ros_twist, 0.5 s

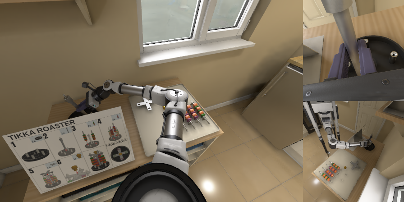R 608 476 143, -42 80 -44, 89 46 0, 17. Base. Head 8 47. Camera 249 11 655, 67 10 -73, 14 -99 0

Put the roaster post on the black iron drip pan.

twist: {linear: {x: 0.014, y: 0.059, z: -0.034}, angular: {x: 0.27, y: 0.15, z: 0.00}}
gripper: {position: 0.001}
cmd_vel: {linear: {x: 0.000, y: 0.000}, angular: {z: 0.000}}
head: {pan: 0.00, tilt: 0.00}
